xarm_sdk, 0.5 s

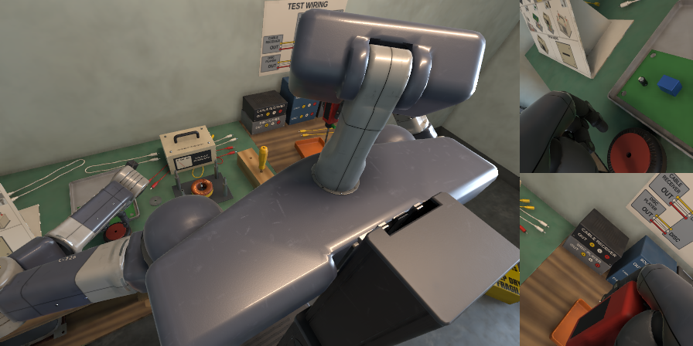R 396 -373 321, 0 0 -100, 100 0 0, 36, tips 16 13 124, 21 64 126, 4 64 126, -13 54 121, -28 56 109. L 429 378 84, 0 0 -100, -39 -92 0, 40, tips 15 -9 125, 15 -84 126, 6 -43 74, -10 -40 66, -22 -39 60. Base. Camera -118 230 789, 57 -38 -73, -48 -87 8
right.set_servo_cartesian([396.2, -373.5, 320.8, -179.8, 0.0, 90.1])
right.set_gripper_position(317)
right.move_thumb(16.2, 13.1, 124.2)
right.move_index(21.4, 64.2, 126.5)
right.move_middle(3.6, 63.6, 126.5)
right.move_ring(-12.9, 54.5, 121.2)
right.move_little(-27.7, 56.4, 109.3)
left.set_servo_cartesian([428.7, 378.4, 83.5, 179.7, 0.0, -22.9])
left.set_gripper_position(355)
left.move_thumb(15.5, -8.8, 124.7)
left.move_index(15.4, -84.3, 125.6)
left.move_middle(6.1, -43.4, 74.5)
left.move_ring(-9.8, -40.2, 65.8)
left.move_little(-21.5, -39.2, 59.9)
base.move(0.0, 0.0, 0.0)

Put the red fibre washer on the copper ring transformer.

right.set_servo_cartesian([396.1, -373.1, 321.9, -179.7, 0.0, 90.1])
right.set_gripper_position(184)
right.move_thumb(18.2, 49.1, 115.3)
right.move_index(19.7, 41.1, 117.6)
right.move_middle(4.4, 50.8, 121.4)
right.move_ring(-12.8, 54.3, 121.1)
left.set_servo_cartesian([435.3, 384.0, 51.5, 180.1, 0.0, -22.9])
left.set_gripper_position(352)
left.move_thumb(15.4, -8.9, 124.7)
left.move_index(15.4, -84.5, 125.6)
left.move_middle(6.1, -43.4, 74.6)
left.move_ring(-9.9, -40.2, 65.6)
left.move_little(-21.3, -39.2, 60.0)
base.move(0.0, 0.1, 0.0)
